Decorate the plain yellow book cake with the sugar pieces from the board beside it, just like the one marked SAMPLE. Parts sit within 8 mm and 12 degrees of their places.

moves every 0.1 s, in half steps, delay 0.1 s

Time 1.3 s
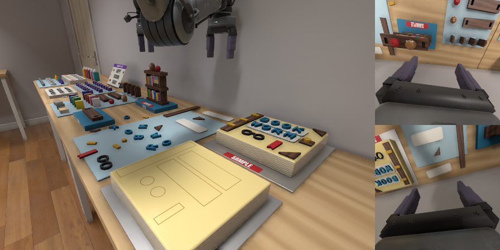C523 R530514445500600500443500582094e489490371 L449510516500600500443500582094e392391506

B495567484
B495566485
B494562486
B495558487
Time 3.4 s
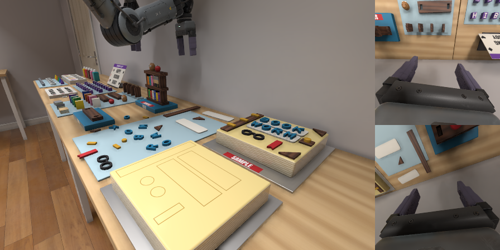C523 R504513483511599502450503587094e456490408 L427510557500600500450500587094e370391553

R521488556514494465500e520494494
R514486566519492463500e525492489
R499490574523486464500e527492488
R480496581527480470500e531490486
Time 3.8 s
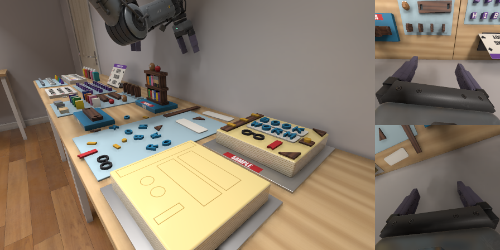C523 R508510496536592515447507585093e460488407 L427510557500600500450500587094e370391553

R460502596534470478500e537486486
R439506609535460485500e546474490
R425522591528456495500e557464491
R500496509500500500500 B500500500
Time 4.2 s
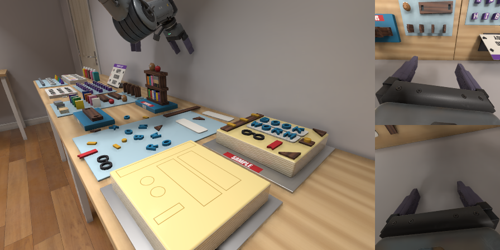C523 R500511508545582536435503576094e467486403 L427510556500600500450500587094e370392553

hold
hold
hold
hold
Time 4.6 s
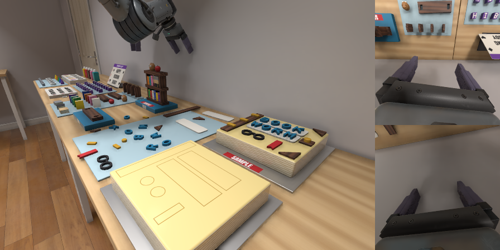C523 R500510508545582535435503576094e467486403 L427510557500600500450500587094e370392553

R505500498
R504498491
R502496477
R497494454
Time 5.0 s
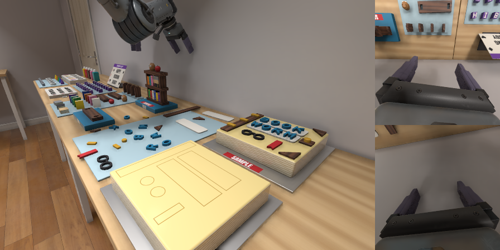C523 R500510505545582536434503575094e467488401 L427510557500600500450500587094e370391553

R495494434
R503494418
R509498409
R515502406
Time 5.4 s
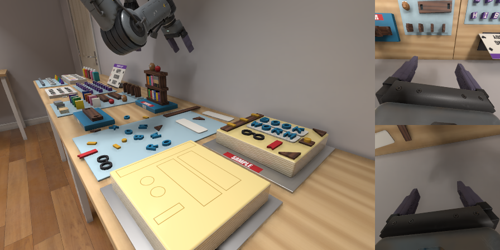C523 R500509491545582537434503575094e462494393 L427510557500600500450500587094e370392553

R516506408500500500500
R518512409
R519518410
R520528413
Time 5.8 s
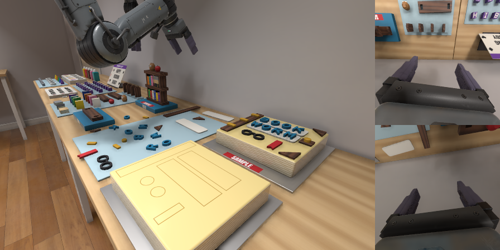C523 R505511468545582537434502575094e448503377 L427510557500600500450500587094e370392553

R520536419
R514544432
R511548448e512494426
R506540468e527488437
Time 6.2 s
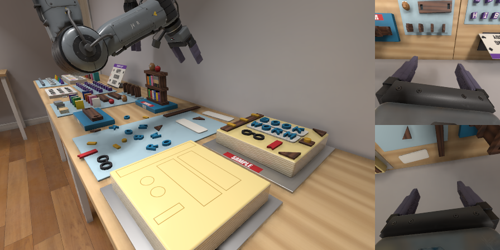C523 R508520453545582537434503575094e445505362 L427510557500600500450500587094e370391553

R503526484
R500514496
hold
hold
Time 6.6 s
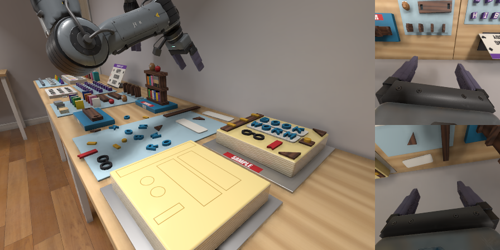C523 R509524451545582537434503575094e448503356 L427510557500600500450500587094e370391553

hold
Re511496496
Re530490492
Re546484490
Re553480491
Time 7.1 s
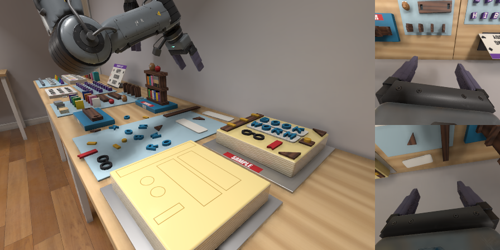C523 R508524451545582537434503575094e451502355 L427510557500600500450500587094e370391553

Re555474490
Re559468487
Re563462487
Re566458486
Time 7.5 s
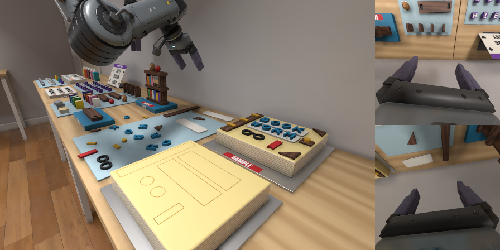C523 R509524451545581537434503575094e464496352 L427510557500600500450500587094e370391553

Re566452486
Re564446490
Re561442491
Re558440494
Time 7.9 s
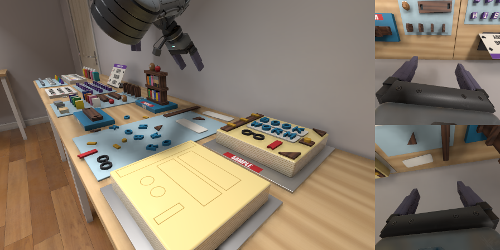C523 R509524451545581536434503575094e482482349 L427510557500600500450500587094e370391553

Re554438496
Re552438502
Re548438506
Re544436509
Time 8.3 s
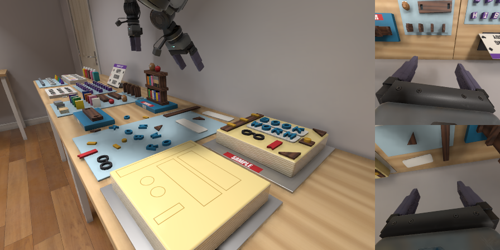C523 R509524451545581537434503575094e491471349 L427510557500600500450500587094e370391553

Re539436511
Re535436514
Re534434518
R500500500e531432523
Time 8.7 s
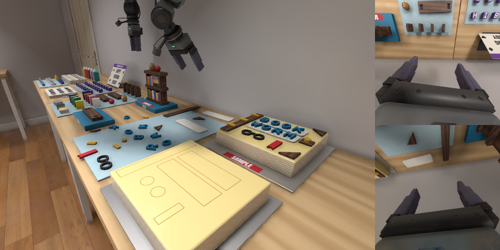C523 R509524451545582537434503575094e499457352 L427510557500600500450500587094e370391553

Re523444522
hold
hold
R498504499499500502460
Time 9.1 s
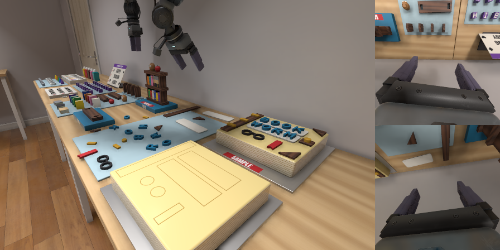C523 R509524451545581537434503575094e504446355 L427510557500600500450500587094e370391553

R497512503498500504460
R491526505494500508460
R485552509486500516500e500514544
R479576512480500524460e498522563
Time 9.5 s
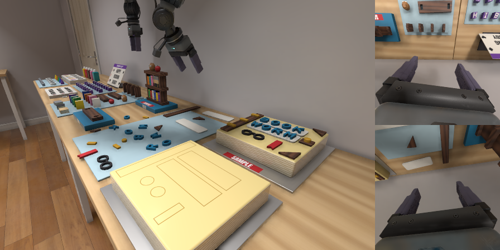C523 R508527451542584535434502575083e504448357 L427510557500600500450500587094e370391553

R475594517473502534472e492532580
R470602517469502539500e483538594
R470596517469500539500
R474586512473500536500
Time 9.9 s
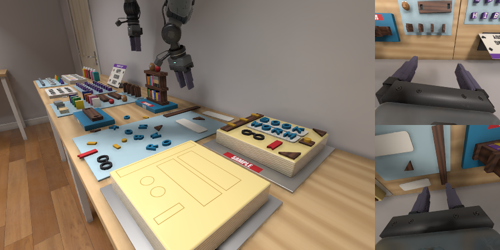C523 R502547454521596517434501575041e502454374 L427510557500600500450500587094e370391553

R482558510479502526500
R491534505486502516500
R497516501
R500504500499500502500
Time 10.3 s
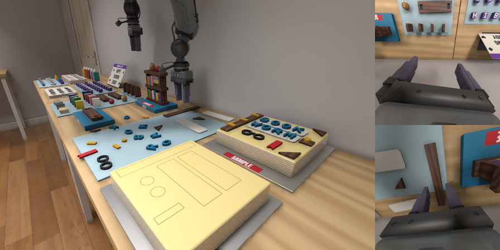C523 R498561457501600500434500575041e496460390 L427510557500600500450500587094e370391553

hold
hold
R502516501
R502532501
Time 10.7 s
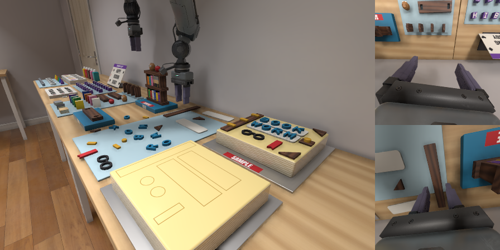C523 R498561457500600500434500575041e495461391 L427510557500600500450500587094e370391553

R500538500
R502536501
R502532501
R500526500500500500484
